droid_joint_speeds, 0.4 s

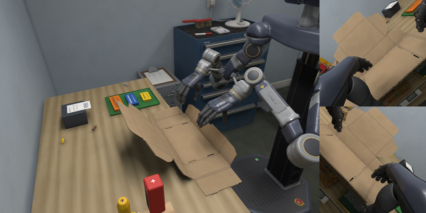R joints 54 40 -59 125 35 -88 16, 467 -170 890, 21 7 -97, 93 28 22, 72, tips 15 4 125, 21 90 126, 4 91 126, -13 92 121, -27 93 108. L joints 27 66 -72 119 30 -98 61, 466 45 905, 17 -3 -99, -97 16 -17, 96, tips 16 12 123, 21 -106 124, 4 -106 125, -13 -107 122, -28 -104 102. Torso joints 461. Base. Camera 895 700 1480, -25 -80 -54, -94 33 -6

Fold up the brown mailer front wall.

[-0.09, -0.16, -0.19, -0.11, -0.50, 0.07, 0.25, 0.25, 0.000, 0.000, 0.000, 0.000, 0.000, 0.000, 0.000, 0.000, 0.000, 0.000, 0.000, 0.000, 0.000, 0.000, 0.000, 0.28, -0.40, -0.63, -0.18, -0.56, 0.56, 0.09, 0.00, 0.000, 0.000, 0.000, 0.000, 0.000, 0.000, 0.000, 0.000, 0.000, 0.000, 0.000, 0.000, 0.000, 0.000, 0.000, -0.003, 0.000, 0.000, 0.000]
